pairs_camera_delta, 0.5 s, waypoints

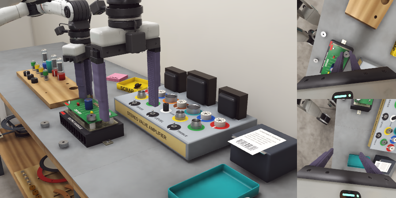R -38 16 706, 3 93 36, 82 -23 52, 108. L -202 -19 1103, 3 93 37, 40 -35 85, 23. Camera 1288, -3 -93 -36

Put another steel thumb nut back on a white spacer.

R: position x=+0 y=+0 z=+0 | L: position x=+1 y=+2 z=+0 rotation rx=+2.0 ry=+62.0 rz=+24.4 grip=-23
